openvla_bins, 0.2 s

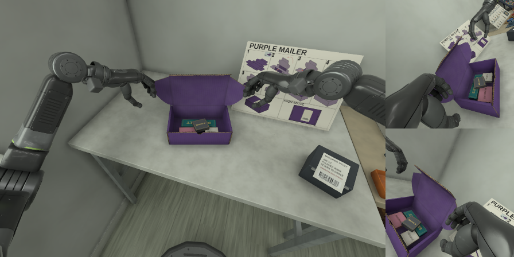R 194 -97 551, -35 49 80, -42 -85 33, 31, tips 15 24 124, 21 70 126, 4 70 125, -13 71 121, -27 73 110. L -159 -100 564, 29 56 78, -72 66 -21, 42, tips 15 -18 124, 21 -75 125, 4 -75 126, -13 -75 122, -28 -78 109. Base. Head 3 44. Camera 544, 0 -67 -75

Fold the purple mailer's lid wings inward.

126 133 126 135 122 101 83 128 128 128 128 128 128 128 128 128 128 128 128 128 128 128 128 118 132 119 121 103 111 128 128 128 128 128 128 128 128 128 128 128 128 128 128 128 128 128 128 128 128
